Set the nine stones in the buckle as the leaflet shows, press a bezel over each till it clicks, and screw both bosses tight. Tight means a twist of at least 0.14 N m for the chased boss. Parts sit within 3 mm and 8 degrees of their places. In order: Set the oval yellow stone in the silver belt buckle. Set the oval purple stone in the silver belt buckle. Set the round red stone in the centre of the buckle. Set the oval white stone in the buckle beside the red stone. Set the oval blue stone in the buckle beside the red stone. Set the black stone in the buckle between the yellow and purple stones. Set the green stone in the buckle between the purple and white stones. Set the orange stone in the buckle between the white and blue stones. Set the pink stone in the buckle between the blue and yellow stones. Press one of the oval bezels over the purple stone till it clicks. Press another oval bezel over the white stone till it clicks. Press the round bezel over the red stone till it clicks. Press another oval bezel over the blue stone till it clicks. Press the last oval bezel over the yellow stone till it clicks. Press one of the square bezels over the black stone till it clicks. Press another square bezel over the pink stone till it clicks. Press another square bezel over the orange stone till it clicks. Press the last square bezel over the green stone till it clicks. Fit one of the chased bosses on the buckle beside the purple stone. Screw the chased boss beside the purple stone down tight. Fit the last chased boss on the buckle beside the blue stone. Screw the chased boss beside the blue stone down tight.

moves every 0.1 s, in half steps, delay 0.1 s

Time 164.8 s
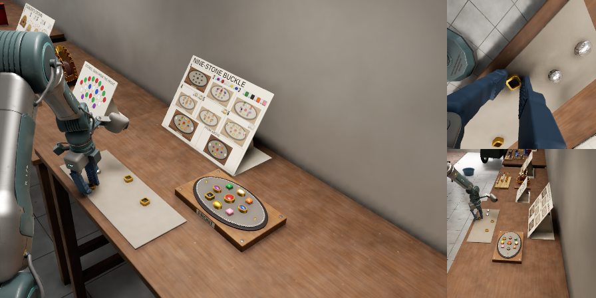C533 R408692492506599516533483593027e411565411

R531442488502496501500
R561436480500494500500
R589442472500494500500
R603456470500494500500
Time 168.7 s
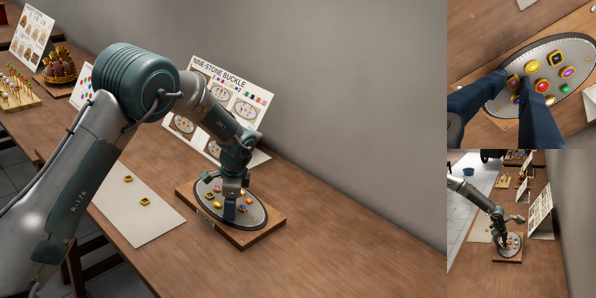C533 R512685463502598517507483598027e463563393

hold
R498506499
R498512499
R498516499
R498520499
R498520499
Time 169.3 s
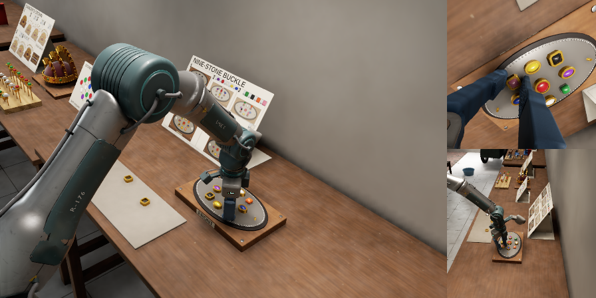C533 R512685462503599517507483598027e464563393

hold
R497512498
R497504498
R497498498
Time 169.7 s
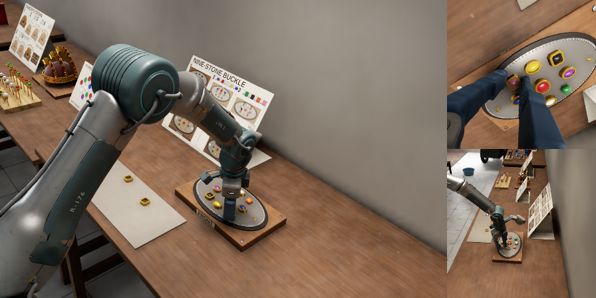C533 R512685462503599517507483598027e464563393

R497494498
R498492499
hold
hold
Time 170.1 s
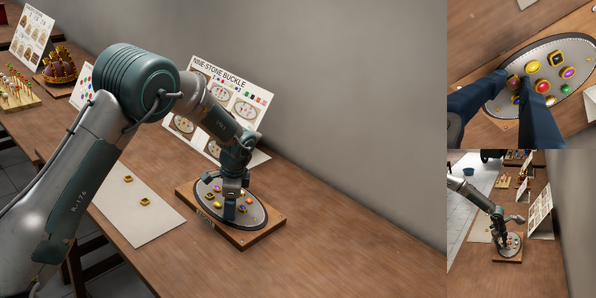C533 R512685462502599517507483598027e463563393

R498494499
R498496499500500500510
R498496499500500500507
hold
hold
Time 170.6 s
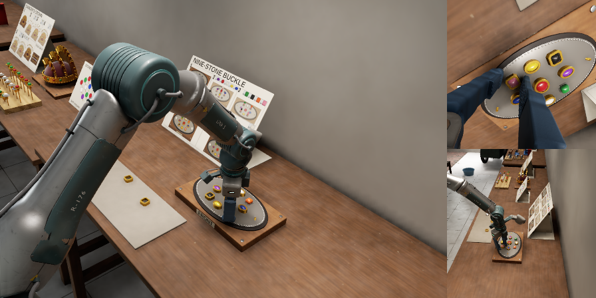C533 R512685463502599517507483598035e463563393

R498496499
R496480499
R489462502
R457452509500496500500
R421454515
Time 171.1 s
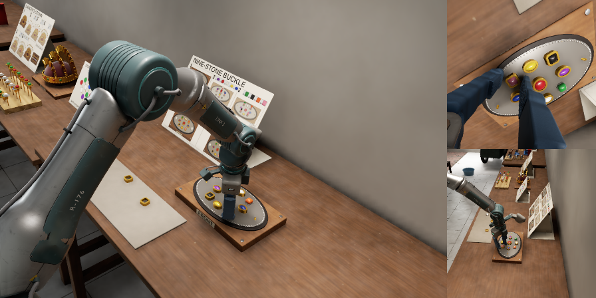C533 R511681463502599517507483598035e462561392

R390466523500494500500
R379480524500494500500
R375492527499492502500
R377500528500492503500
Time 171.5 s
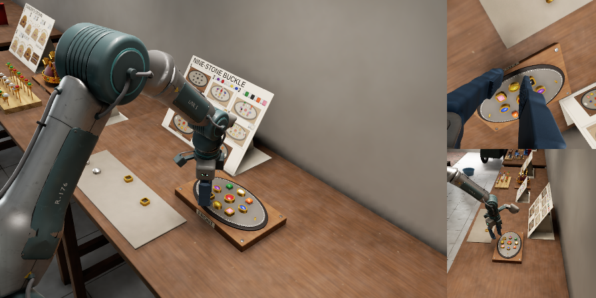C533 R491674467502598517503483598035e451554391

R378510526502494501500
R379518524502494501500
R388530523500494503500
R404540520500494503500
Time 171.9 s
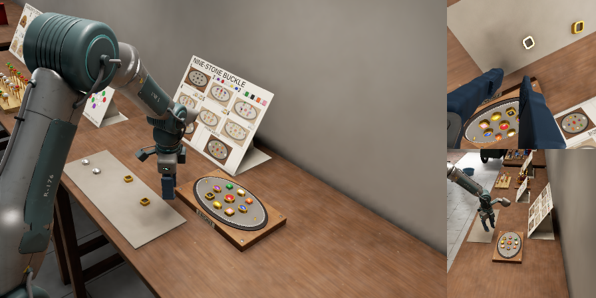C533 R466677473501598518498483598035e439552393

R437544512
R468536504
R490520497
R498506496
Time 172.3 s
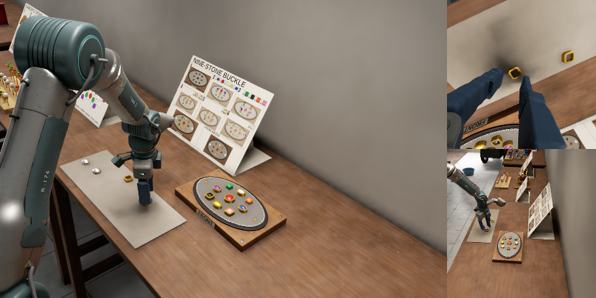C533 R451685477500598517496483598035e434555399

hold
hold
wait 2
R502496497
hold
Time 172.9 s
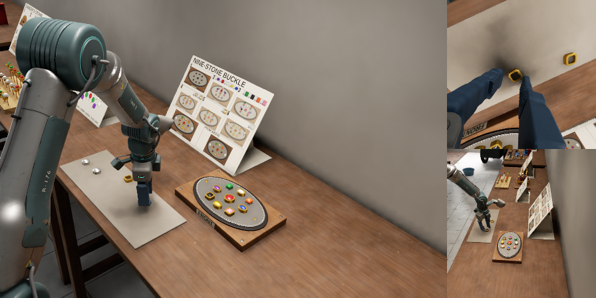C533 R451686477499598518496482598035e434556400

hold
R501498498
hold
R500500500
R495510504500498500500
R491522509
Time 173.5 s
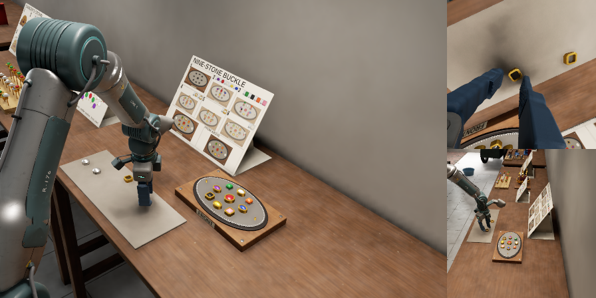C533 R451686477499598518496482598035e435556400

R494528505
R499524502
R500514497
R500504497500500500479
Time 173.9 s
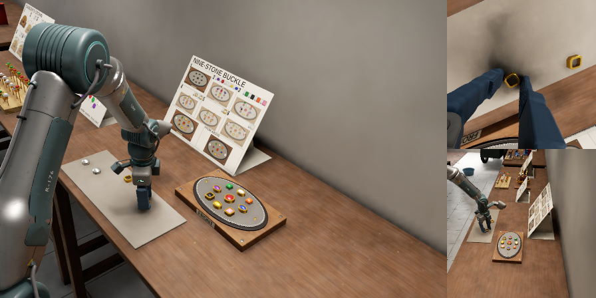C533 R450692478499599517495483598035e435559403

hold
R501502498
hold
R501496498
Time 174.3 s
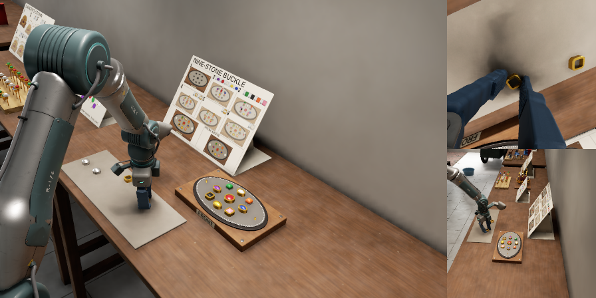C533 R450692478499599517495483598028e435560404

R501480498
R507458497501496498500
R531436495500480500500
R561428494500464500500
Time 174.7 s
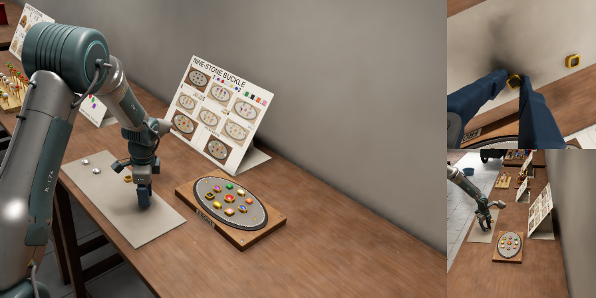C533 R451689478500599517494483598027e434558402

R593436493500448503500
R611452493500438503500
R619468492500432500500
R620478490500430500500
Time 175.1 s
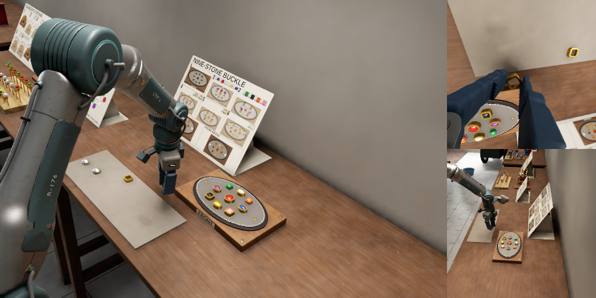C533 R465677477494598516466483592027e443556397

R621486486500430500500
R623492487500430500500
R623500487500430500500
R623506487500432500500
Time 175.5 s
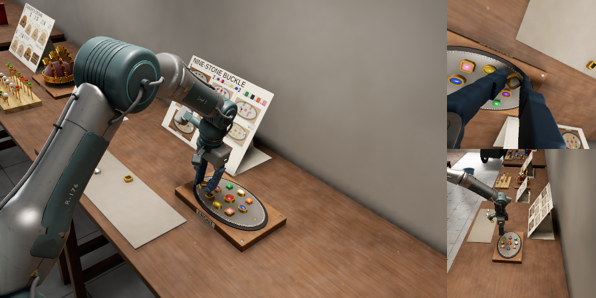C533 R493673475486598511421483559027e457563398

R615514486501436498500
R603522487501442498500
R570528491501458498500
R541528495500476497500
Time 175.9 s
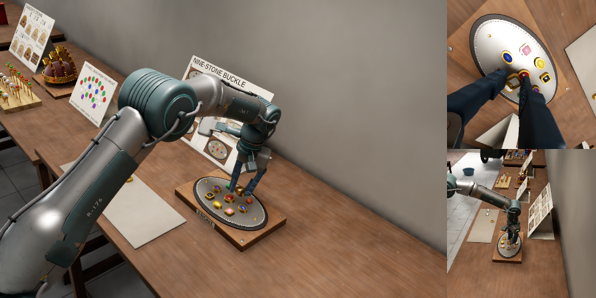C533 R518676472482598504403482517027e472578402

R517516497500490497500
hold
hold
hold
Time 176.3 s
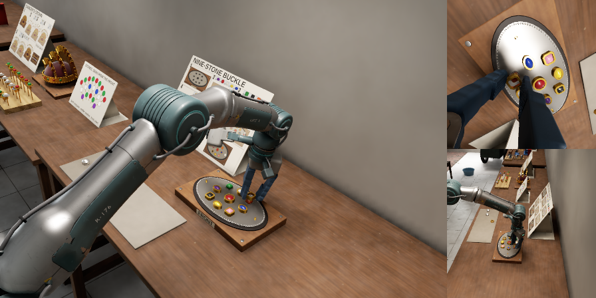C533 R524680472483599501402483506027e476584403

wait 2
R496498499
hold
R496498499
hold
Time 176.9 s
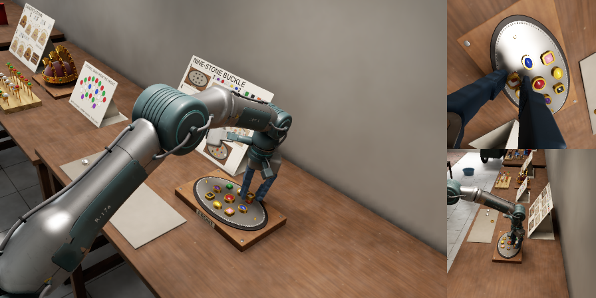C533 R523681472483599501402483507027e476584403

hold
R497502498
R497506498
R497514498503498500500
R500518497
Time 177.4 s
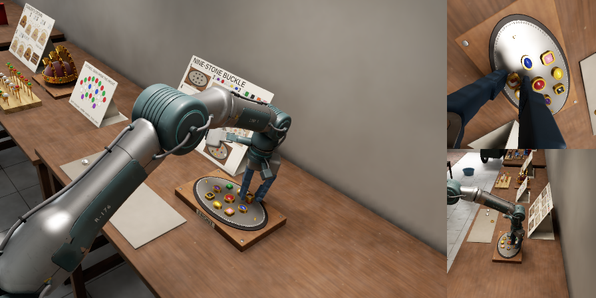C533 R523682472483599501402483507027e476584403

R500514497
R498506499
hold
hold
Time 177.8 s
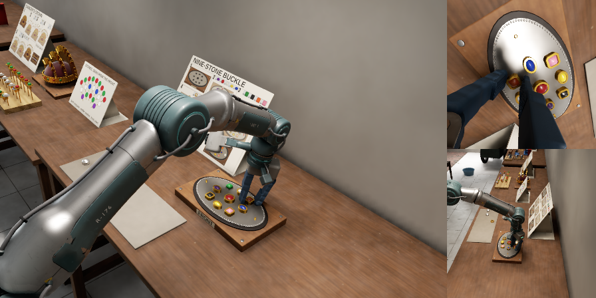C533 R523685472483599502402483506027e476585403

R497504498
R497512498
R497516498
R497520498
R497520498
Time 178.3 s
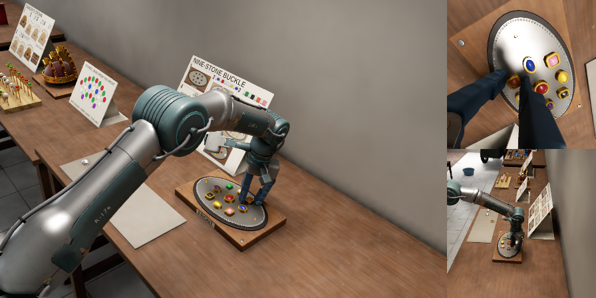C533 R523685472484599503401484506027e476585404

hold
R498512499
R498504499499500502500
R498498499
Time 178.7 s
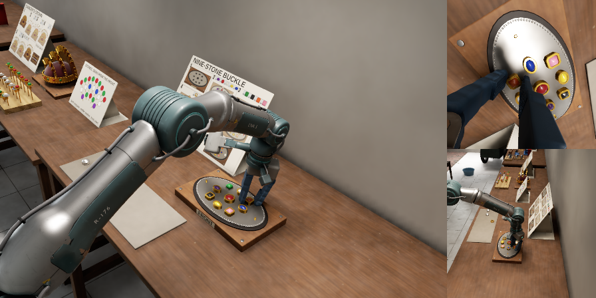C533 R523685472484599503401484506027e476585404

R498492499
hold
hold
R498494499
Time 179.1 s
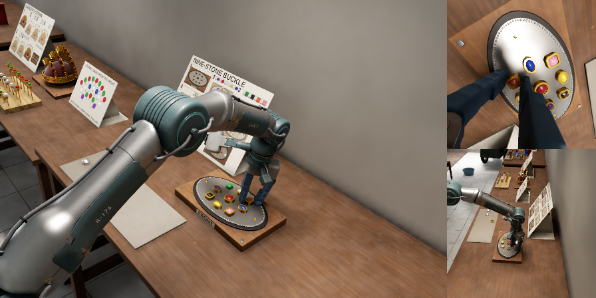C533 R523685472483599502402483506027e476585404

R497496498500500500510
R497496498500500500507
hold
hold
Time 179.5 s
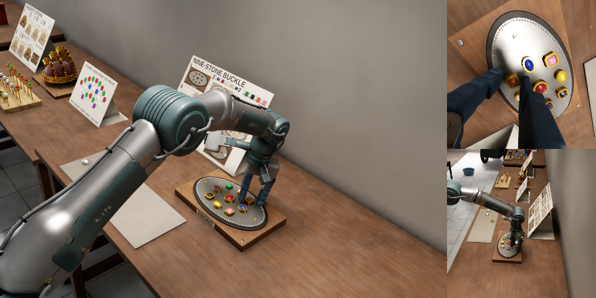C533 R523684472483599502402483506038e476584404

R498498499
R497482500
R489464502500496500500
R457454509500482500500
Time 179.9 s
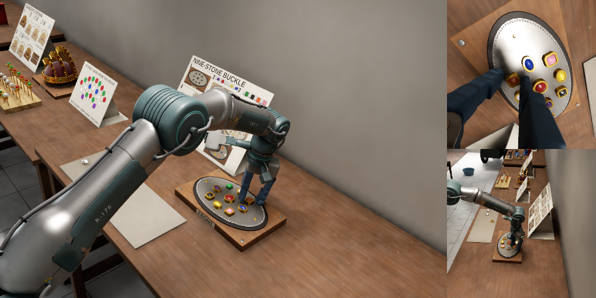C533 R523684472483599502402483506034e476584403

R422460516500468500500
R398468526500456500500
R390478527500452500500
R384486528499450502500
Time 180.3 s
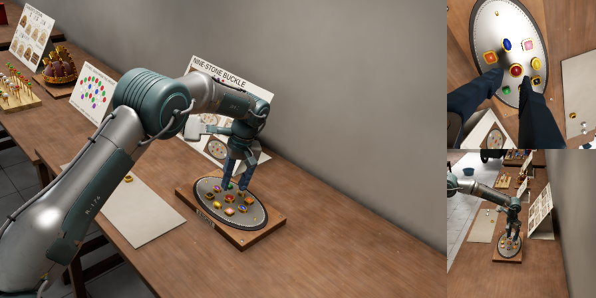C533 R506675476483599498403483481034e468577404

R384490528499450502500
R386494529499450502500
R387496527500450500500
R387500527500448500500
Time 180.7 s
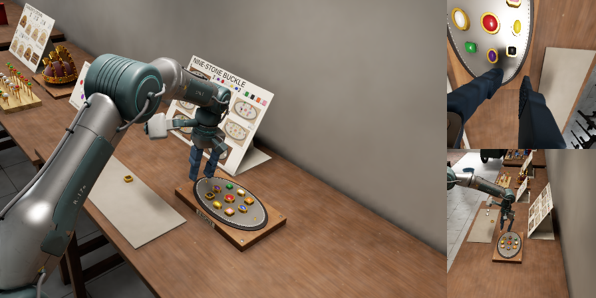C533 R483674483485599492416483448034e455573409

R386502529500448500500
R387506530499450502500
R389508529499450502500
R389514529499450502500
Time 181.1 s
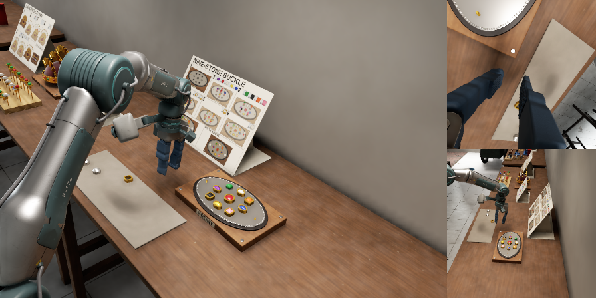C533 R462675488490599487438483423034e442572414

R391520528500452500500
R400528527500454500500
R414532524500460500500
R441536514502474501500
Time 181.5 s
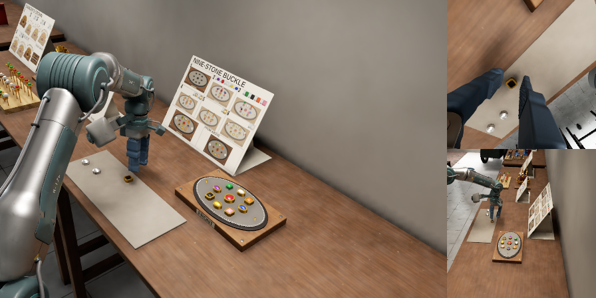C533 R437681496496598483472482406034e430577420

R468532507502486501500
R490518500
hold
hold
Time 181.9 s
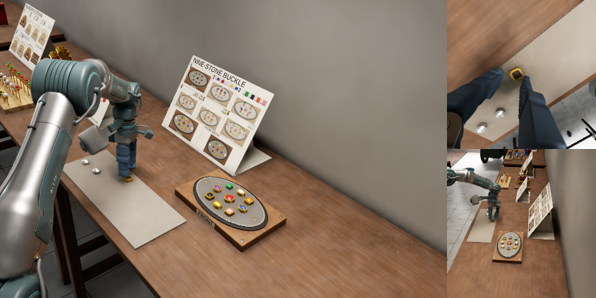C533 R430687498497598483481483403034e425581423

R501496496
R501500496
R505508489
R508520481
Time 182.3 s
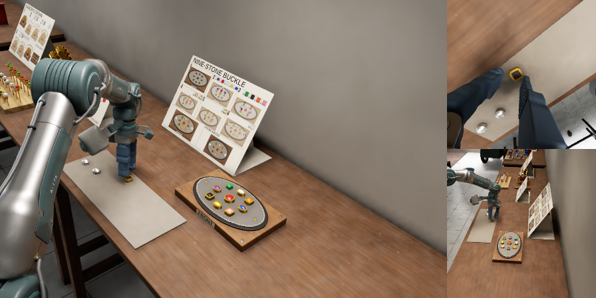C533 R430687498497599483481483403034e425581423

R506524485
R503524492
R501514498
R500506497
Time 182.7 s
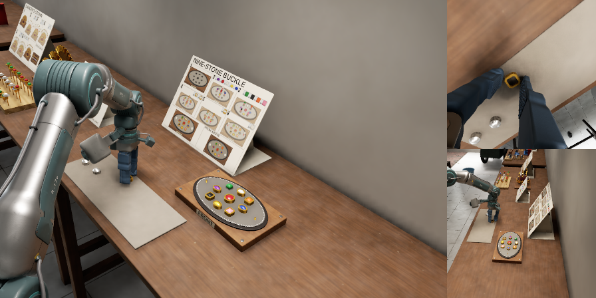C533 R432692496497599483481483403034e426582424

R501504496500500500480
hold
hold
hold
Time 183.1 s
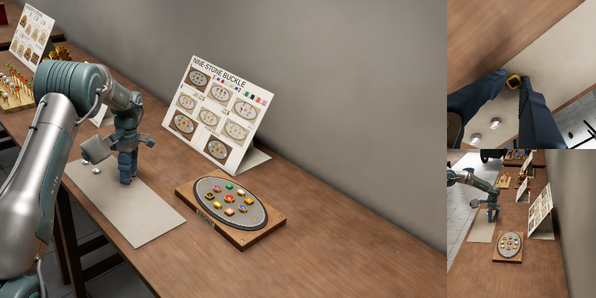C533 R432692496497599484481484403028e426582424

R499496494
R501482496
R505462496
R526440494
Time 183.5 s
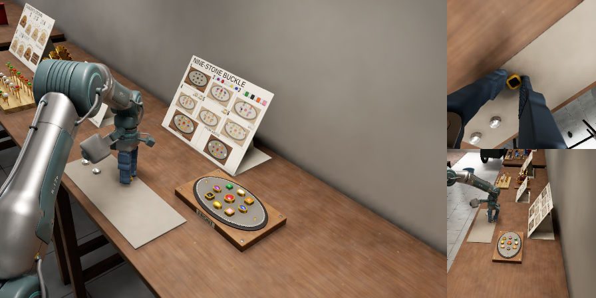C533 R432691496497599483481483403027e426581423

R554430490500498500500
R585436484500496500500
R603452483500496500500
R613468483500496500500
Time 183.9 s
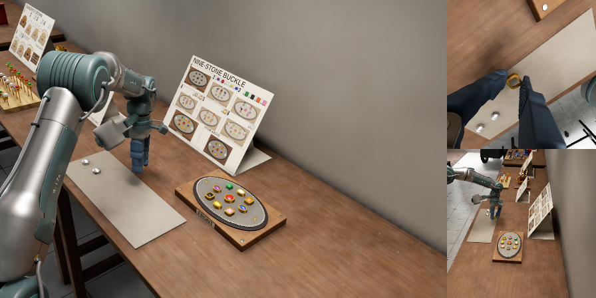C533 R445678493497599483483483403027e431576419

R613476483498494499500
R614482481
R616486482500496497500
R617492480501494498500
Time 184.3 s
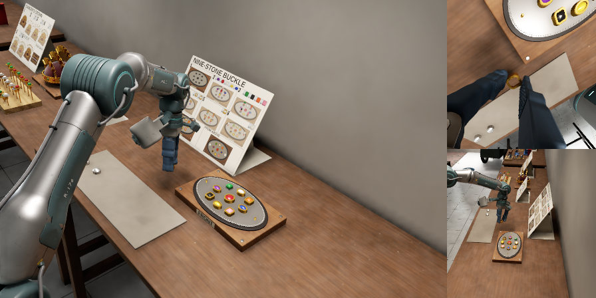C533 R469674490497598483486482403027e442576417

R617498480501494498500
R617502480501494498500
R614508481
R606514482498496499500
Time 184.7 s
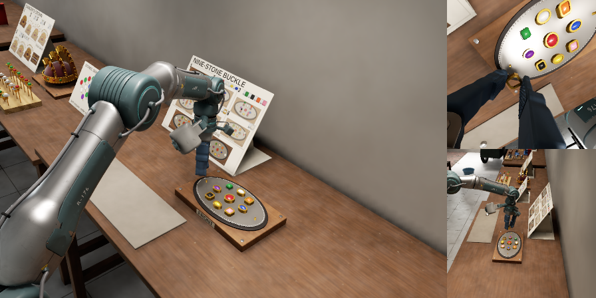C533 R493674487498599483491483402027e454581415

R595520484500494497500
R568526487501496498500
R540524492501498498500
R515514496
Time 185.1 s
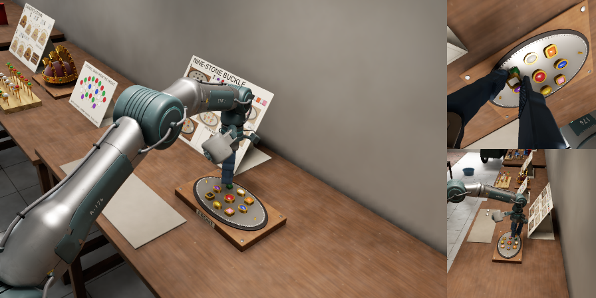C533 R510678484499598482493482402027e464590416

hold
R497498498
hold
R500498497
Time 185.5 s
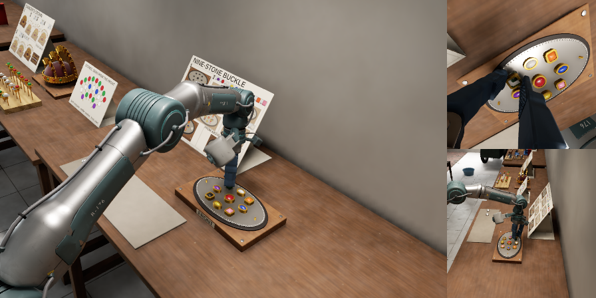C533 R512680484499598482493482402027e465592416

hold
R501498496
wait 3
R500502497502500501500
R498508496
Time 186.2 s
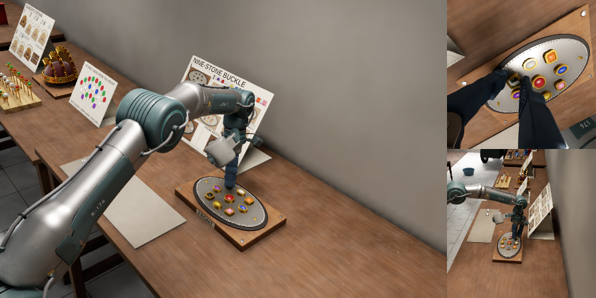C533 R512681484499598482493482402027e466592416

R498516496
R497518498
R498512499
R500504497
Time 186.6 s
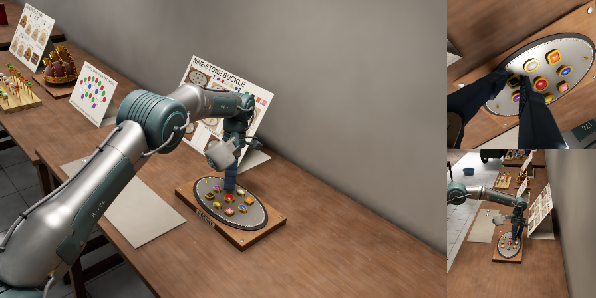C533 R512684484499599483493483402027e466593416

R500500497
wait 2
R500504497
R500510497
R500516497
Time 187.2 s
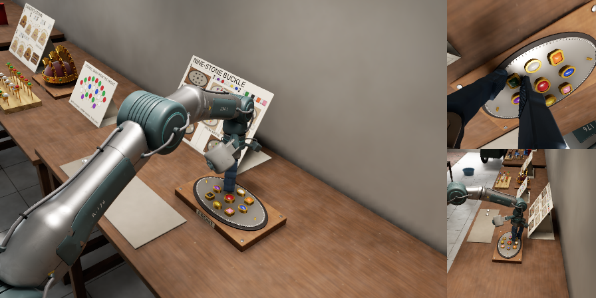C533 R512685484499599483494483402027e466593416

R500520497
hold
hold
R500510497
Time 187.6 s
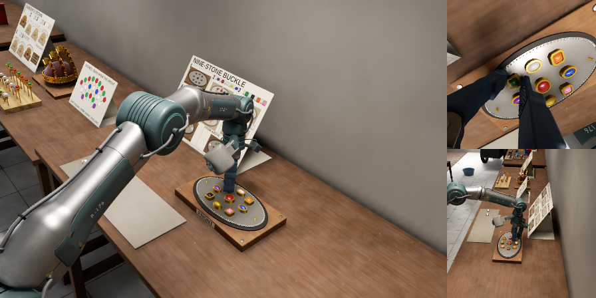C533 R512685484499599484494484402027e466594416

R501502496
R501496496
R501492496
hold
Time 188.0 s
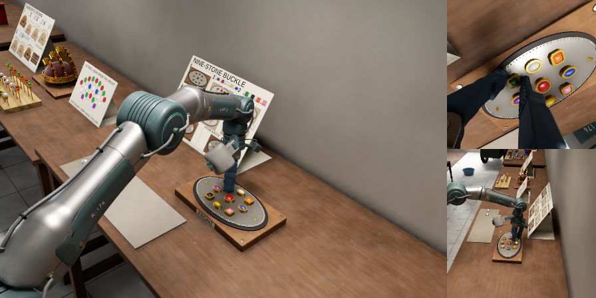C533 R512685484499599484494484402027e466593416

R500490497500500500500
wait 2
R501494496
R501496496500500500510
R501496496500500500505
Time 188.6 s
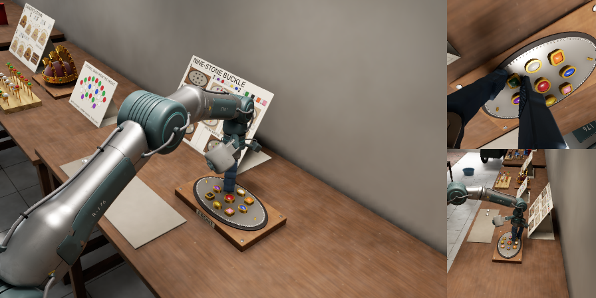C533 R512685484499599483494483402027e466593416

hold
hold
hold
hold
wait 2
